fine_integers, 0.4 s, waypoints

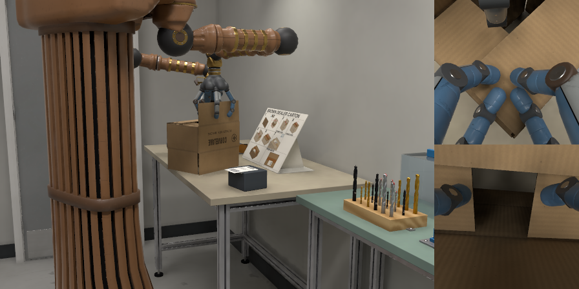R 557 -13 266, 1 0 -100, 74 -68 0, 113, tips 0 -66 179, 64 0 179, -2 66 179, -63 0 179. L 659 104 247, -48 -43 -77, -88 15 46, 14, tips 0 20 179, 23 -1 180, 0 -14 176, -17 3 177. Base. Camera -1072 -1420 467, 75 64 -16, 65 -76 0
55748,-1311,26577,28763,12630,88,11266,0,-6634,17884,6424,-23,17853,-231,6593,17879,-6286,12,17858,65918,10390,24694,16914,-17645,-270,1424,0,1954,17886,2303,-114,18046,36,-1430,17603,-1725,251,17718,0,0,0

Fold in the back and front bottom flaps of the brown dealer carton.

54953,-697,29217,28707,12701,38,12186,0,-6940,17858,6961,-24,17826,169,7193,17879,-6991,3,17833,65904,10276,24007,16921,-17643,-223,2770,0,1926,17819,2028,-14,17861,37,-2792,18259,-2237,-262,18013,5,1,-3
